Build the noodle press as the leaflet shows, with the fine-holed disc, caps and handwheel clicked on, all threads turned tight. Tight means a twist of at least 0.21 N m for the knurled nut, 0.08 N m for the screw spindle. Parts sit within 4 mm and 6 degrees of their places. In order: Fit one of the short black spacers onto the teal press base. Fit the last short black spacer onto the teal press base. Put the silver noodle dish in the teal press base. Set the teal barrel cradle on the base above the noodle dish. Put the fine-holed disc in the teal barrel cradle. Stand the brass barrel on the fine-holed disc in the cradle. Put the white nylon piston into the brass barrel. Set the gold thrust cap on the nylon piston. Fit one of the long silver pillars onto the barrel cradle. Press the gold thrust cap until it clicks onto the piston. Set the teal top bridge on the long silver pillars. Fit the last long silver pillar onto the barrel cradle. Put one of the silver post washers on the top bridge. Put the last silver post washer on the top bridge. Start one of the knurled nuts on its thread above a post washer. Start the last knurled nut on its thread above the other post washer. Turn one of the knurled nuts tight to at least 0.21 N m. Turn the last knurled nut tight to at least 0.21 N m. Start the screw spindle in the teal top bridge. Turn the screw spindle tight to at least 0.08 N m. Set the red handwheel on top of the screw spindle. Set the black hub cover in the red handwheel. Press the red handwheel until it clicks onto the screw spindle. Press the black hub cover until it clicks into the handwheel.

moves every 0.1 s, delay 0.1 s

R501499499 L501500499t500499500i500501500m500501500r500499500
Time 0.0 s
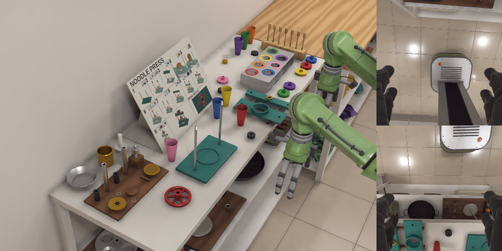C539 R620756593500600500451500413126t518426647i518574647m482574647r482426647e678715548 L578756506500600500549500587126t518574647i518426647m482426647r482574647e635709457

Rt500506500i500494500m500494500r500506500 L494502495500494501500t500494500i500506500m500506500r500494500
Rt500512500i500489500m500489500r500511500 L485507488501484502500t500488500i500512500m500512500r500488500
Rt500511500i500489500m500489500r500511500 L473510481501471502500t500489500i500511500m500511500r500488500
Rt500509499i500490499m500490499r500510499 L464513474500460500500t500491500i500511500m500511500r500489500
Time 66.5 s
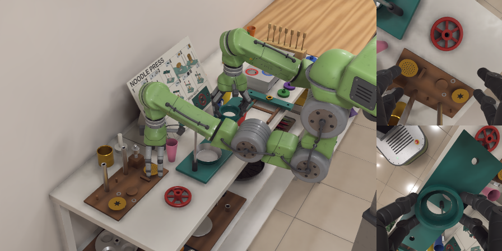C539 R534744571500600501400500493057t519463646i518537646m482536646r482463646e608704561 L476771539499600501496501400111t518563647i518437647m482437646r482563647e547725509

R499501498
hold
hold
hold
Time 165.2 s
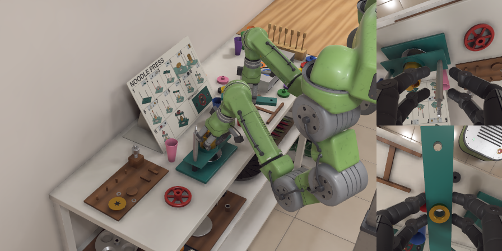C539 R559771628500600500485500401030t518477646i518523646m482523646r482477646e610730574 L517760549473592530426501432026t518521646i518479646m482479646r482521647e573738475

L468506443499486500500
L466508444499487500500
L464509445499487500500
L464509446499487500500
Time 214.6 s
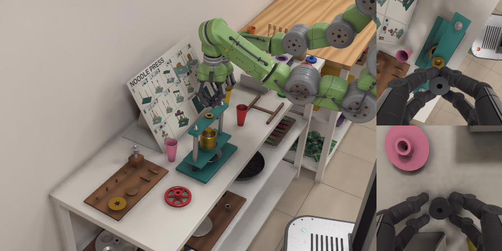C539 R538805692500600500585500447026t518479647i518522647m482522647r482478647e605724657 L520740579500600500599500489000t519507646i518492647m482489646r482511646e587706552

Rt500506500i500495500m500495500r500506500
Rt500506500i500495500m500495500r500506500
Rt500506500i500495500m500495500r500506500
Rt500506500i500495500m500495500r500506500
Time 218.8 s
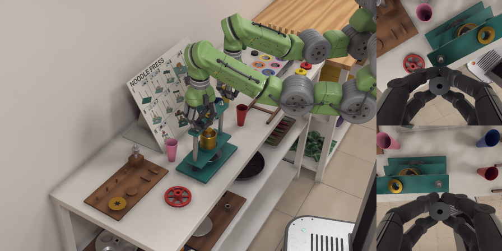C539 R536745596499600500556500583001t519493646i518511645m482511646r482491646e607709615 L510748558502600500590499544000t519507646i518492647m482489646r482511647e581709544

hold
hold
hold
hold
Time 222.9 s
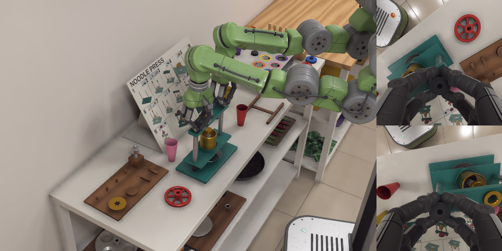C539 R531754600499600500428500430000t520494645i518510645m482511645r482491646e607700617 L508753565498600502404498472000t519508646i518492647m482490646r482511647e584701545

R501500499500558500500 L501501500500558500500e495503500
R501500499499558500500e498500500 L501501500500557500500
R501500499499558500500e498502500 L501501500500557500500e496499500
R501500500499559500500e498502500 L501501500500558501500e496501501
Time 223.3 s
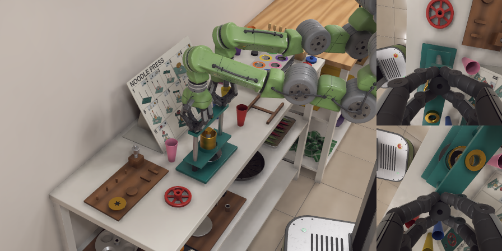C539 R531754600500600500400500506000t520494645i518510645m482511645r482491646e606700617 L508754564500600503415498552000t519508646i518492647m482490646r482511647e583700545

R500500500500558500500e498500500 L501501500500558500500e496502501
R500500500500558500500e497501500 L501501500500557500500
R500500500500558501500e498500500 L501501500500557500500e495499502
R500500500500559501500e499499500 L501501500500558500500e496502502
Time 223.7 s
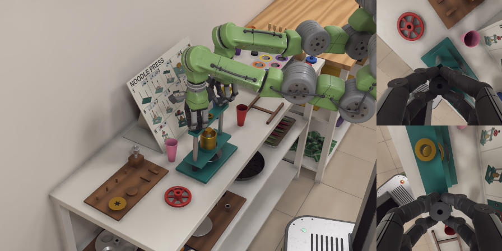C539 R531754600501600500438500578000t520494645i518510645m482511645r482491646e606701617 L508754564501600502481498598000t519508646i518492647m482490646r482511647e582699545

R501500500500555501500e498502500 L501501501500554500500
R500500500500535500500 L501501501500535500500e499498501
R501500500500514500500
R501500500 L501501500500502500500
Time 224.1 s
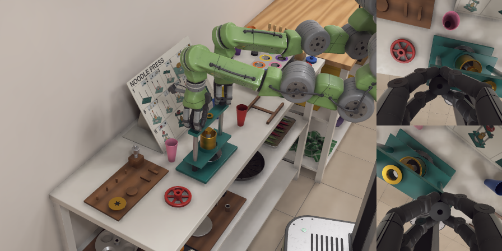C539 R531754600500600500495500600000t520494645i518510645m482511645r482491646e606701617 L507754565502600501541498591000t519508646i518492647m482490646r482511647e581699546

hold
Ri500487494m500486494r500514493 Li500516492r500483492
Rt499503498i500492497m500491496r500509496 Lt499495497i500510495m500509496r500489495
Rt499494500i500502500m500500499r500498499 Lt499504499i500498498m500499499r500500498
Rt499488501i500508501m500507501r500491501 Lt499510500i500490500m500492500r500507500
Rt499488501i500509501m500508501r500490500 Lt499511501i500489501m500491501r500508501
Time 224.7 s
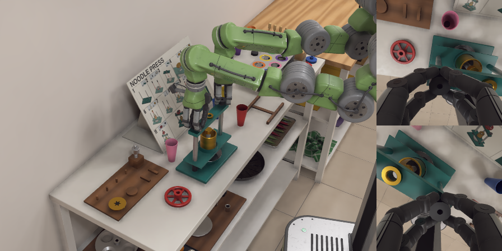C539 R531754600500600500496500600002t519492645i518511645m482512645r482490646e606701617 L507754565502600501542498591002t519509646i518491646m482489646r482512646e581699546

Rt499490501i500509501m500508501r500490501 Lt499510501i500489501m500491501r500508501
Rt500497501i500505501m500505501r500495501 Lt500504501i500494501r500504501
Ri500501500m500501500r500499500 Lt500500501i500499500m500499500r500501500
Ri500499500m500499500r500501500 Lt500498500r500499500
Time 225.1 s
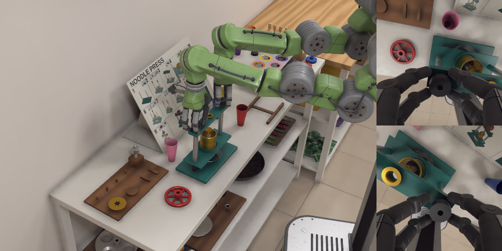C539 R531754600500600500496500600024t518479646i518520646m482520646r482480646e606701617 L507754565502600501542498591025t518521647i518480647m482480647r482520647e581699546

Rt500501500
hold
R501499501500488500500 L502499500500488500500
R501499501500467500500 L502498500500467501500
R501499501500451500500 L502498500499452501500
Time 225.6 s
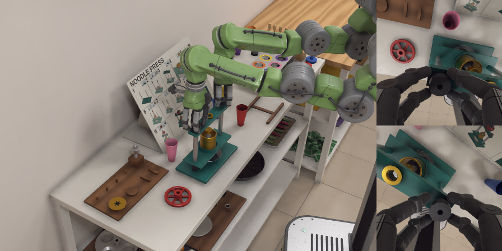C539 R531754600500600500490500600022t519481647i518519646m482519646r482481646e606701617 L507754565502600501536498593022t518519647i518481647m482481646r482519647e581700546

R502499500500446500500 L502498500499446501500
R502498500500445500500 L502498501499445500500
R502498501500445500500 L502499501499445500500
R501498501499445500500 L501499501499445500500
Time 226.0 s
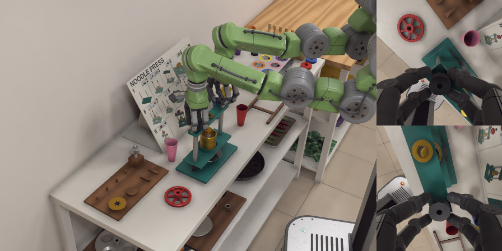C539 R531754600500600501426500567022t519481647i518519646m482519646r482481646e606704617 L508754564500600501464499593022t518519647i518481647m482481646r482519647e582704546

R501499501500445500500 L502499501499445500500
R501499501500445500500 L501499500500445500500
R502499500500445500500 L501499500500445500500
R502499500500445500500 L501499500500445500500
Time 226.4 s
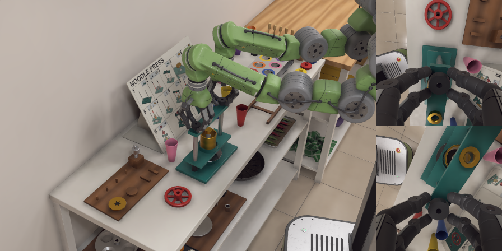C539 R531753600500600500400500494022t519481647i518519646m482519646r482481646e605707617 L508753565500600500408500540022t518519647i518481647m482481646r482519647e581708546

R502499500500445500500 L502499500500445500500
R501499500500445500500 L502499500500445500500
R501499500500445500500 L501499500500445500500
R501499501500445500500 L501499501500445500500e497502501
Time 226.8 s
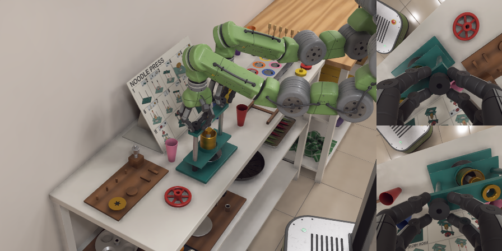C539 R531753600500600500434500425022t519481647i518519646m482519646r482481646e604710617 L508753565500600500407500462022t518519647i518481647m482481646r482519647e580712546

R501500501500445500500e497504500 L502499501500446499500e499498501
R501500500500445500500 L502499501500446499500
R502499500500445500500e498499500 L501499500500445500500e496502501
R502499500500445500500 L501499500500445500500e499500500
